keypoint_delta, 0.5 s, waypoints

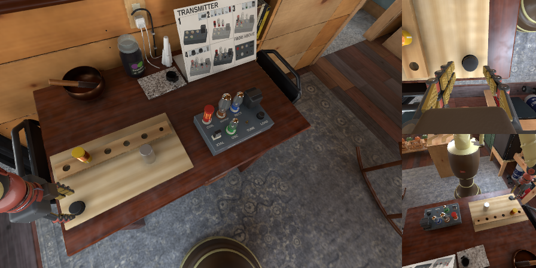R -348 628 54, 0 100 -1, 47 -1 -88, 62. Camera 707, 9 89 44, 100 -10 0

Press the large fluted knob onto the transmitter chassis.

R500516498500500500501500500
